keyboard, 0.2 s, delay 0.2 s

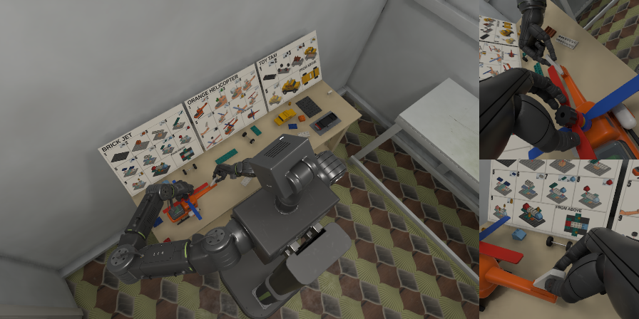R -81 1291 567, -51 77 -39, -61 0 79, 0, tips 13 29 104, 14 46 105, 6 38 53, -9 36 47, -18 35 43. L -209 1254 468, -5 100 0, -76 -4 -65, 40, tips 13 -12 105, 20 -65 105, 5 -65 105, -8 -33 51, -18 -33 46. Base. Camera 1404, 2 89 46, 100 -2 0

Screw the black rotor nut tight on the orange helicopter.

L> w1 i1 q23 z5 ring 0 0 1
